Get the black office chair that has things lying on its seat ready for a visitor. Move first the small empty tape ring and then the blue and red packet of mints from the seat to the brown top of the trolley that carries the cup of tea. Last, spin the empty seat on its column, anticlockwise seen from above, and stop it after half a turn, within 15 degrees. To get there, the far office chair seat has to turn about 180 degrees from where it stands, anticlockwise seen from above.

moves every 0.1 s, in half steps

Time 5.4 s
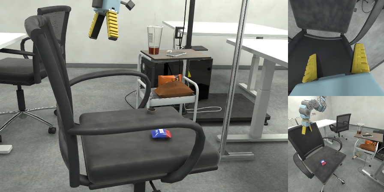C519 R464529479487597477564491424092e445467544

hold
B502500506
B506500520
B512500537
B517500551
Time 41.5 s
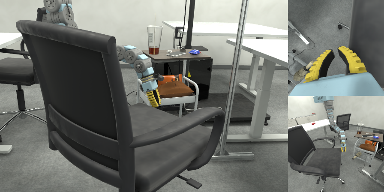C519 R518627577536590475457492410015e446573620

R399520528515522494500
R398522522513522492507e423506543
R397524516513524492500
R395524514513526492500
R395518498509528493500
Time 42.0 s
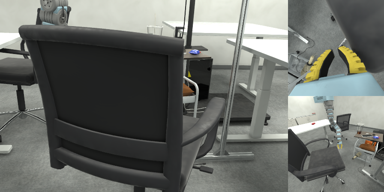C519 R490630579536590477439504421015e425574630

R404502477504524497500
R411498470502522500500
R409500470500520500500e451494513
R404502461498518502500
R409502452496516503500
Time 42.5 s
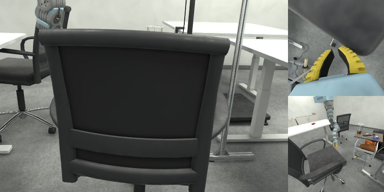C519 R465629570532590471425506434015e410573633

R416500445496516503500
R419500440497516505500
R425500436497514505500
R428500431497512505500
R434500428495512505500
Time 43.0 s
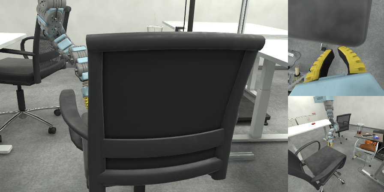C519 R444629552526590465417502444015e404576628

R441500423495512505500e515510464
R447500420494510503500e520512453
R450498416495508505500e515514444
R452498416495506507500e511514436
R458498415495504507500
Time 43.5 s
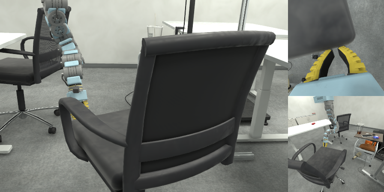C519 R430630530519589459413496450015e408579614

R464498412495502507500
R467498408493498507500
R473498409493496507500
R480498412495496507500
R484498413495494507500
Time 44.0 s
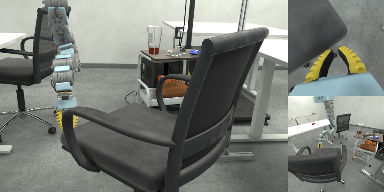C519 R422630505515588455415488449015e407582592

R492498408495492507500
R500498407495492505500
R505498404495494505500e505492417
R511496406494494503500e509488418
R518498411
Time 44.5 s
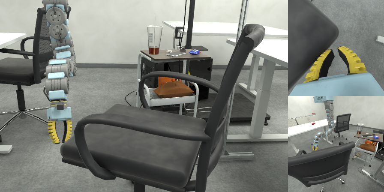C519 R423630479514587452419482444015e407581569

R523496414496498501500
R527498420496498503500
R531498427494498503500
R533496431494498501500
R534498439496498501500
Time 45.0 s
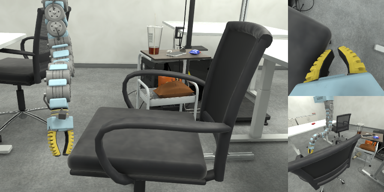C519 R430630458513585450421478443015e410576549

R533498443496498501500
R533498449496500503500
R534500455496500503500
R535498461496500501500
R534498465
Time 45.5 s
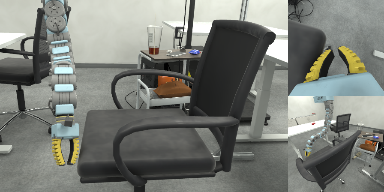C519 R437630446511584447421475444015e415570535

R532498469496500501500
R529498474
R526500480
R522500483498498500500
R518498487
